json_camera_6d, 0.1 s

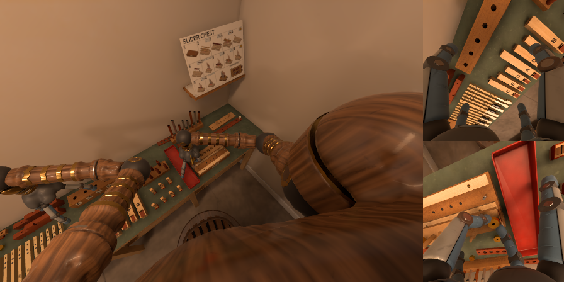R -130 125 964, 4 50 86, -90 -36 25, 19, tips 0 -21 179, 130 0 170, 3 18 178, -130 0 169. L -703 280 695, 0 56 83, 91 -35 24, 195, tips 0 110 179, 110 0 179, 0 -110 179, -110 0 179. Base. Head -25 56. Camera 1715, 0 -55 -83
{"right": {"position": [-0.130, 0.125, 0.964], "rotation": [-0.434, 0.788, -0.437, -0.900, -0.359, 0.247], "gripper": 0.019, "thumb": [0.000, -0.021, 0.179], "index": [0.130, 0.000, 0.170], "middle": [0.003, 0.018, 0.178], "ring": [-0.130, 0.000, 0.169]}, "left": {"position": [-0.703, 0.280, 0.695], "rotation": [-0.424, -0.753, 0.503, 0.906, -0.352, 0.236], "gripper": 0.195, "thumb": [0.000, 0.110, 0.179], "index": [0.110, 0.000, 0.179], "middle": [0.000, -0.110, 0.179], "ring": [-0.110, 0.000, 0.179]}, "base": [0.000, 0.000, 0.000], "head": [-0.438, 0.980]}

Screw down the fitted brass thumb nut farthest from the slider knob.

{"right": {"position": [-0.138, 0.126, 0.964], "rotation": [-0.562, 0.725, -0.398, -0.826, -0.471, 0.310], "gripper": 0.004, "thumb": [0.000, 0.012, 0.157], "index": [0.127, 0.000, 0.172], "middle": [0.000, -0.024, 0.144], "ring": [-0.122, 0.000, 0.174]}, "left": {"position": [-0.704, 0.280, 0.696], "rotation": [-0.424, -0.753, 0.504, 0.906, -0.352, 0.236], "gripper": 0.195, "thumb": [0.000, 0.110, 0.179], "index": [0.110, 0.000, 0.179], "middle": [0.000, -0.110, 0.179], "ring": [-0.110, 0.000, 0.179]}, "base": [0.000, 0.000, 0.000], "head": [-0.435, 0.980]}
